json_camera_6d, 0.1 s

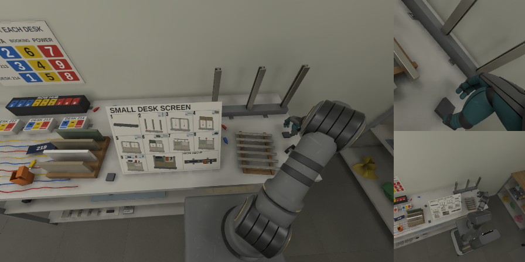R 447 -3 814, 5 60 80, -5 -80 60, 44, tips 13 12 105, 18 69 105, 3 67 105. Base. Camera 694, 0 -59 -81
{"arm": {"position": [0.447, -0.003, 0.814], "rotation": [-0.997, 0.071, 0.005, -0.054, -0.799, 0.599], "gripper": 0.044, "thumb": [0.013, 0.012, 0.105], "index": [0.018, 0.069, 0.105], "middle": [0.003, 0.067, 0.105]}, "base": [0.000, 0.000, 0.000]}

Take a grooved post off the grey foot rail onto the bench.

{"arm": {"position": [0.446, -0.029, 0.795], "rotation": [-0.983, 0.166, 0.073, -0.086, -0.782, 0.617], "gripper": 0.041, "thumb": [0.013, 0.014, 0.105], "index": [0.018, 0.067, 0.105], "middle": [0.003, 0.067, 0.105]}, "base": [0.000, 0.000, 0.000]}
